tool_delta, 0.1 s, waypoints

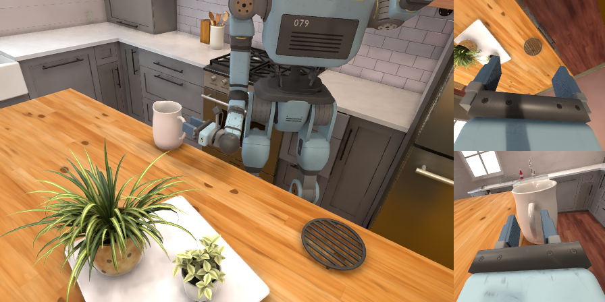R -99 552 975, -87 -13 47, 48 -1 88, 40. L 269 41 807, 0 100 0, 100 0 1, 94. Camera 684, 4 56 83, 100 -7 0

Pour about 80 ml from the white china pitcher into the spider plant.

R494500516489501499500 L500500501
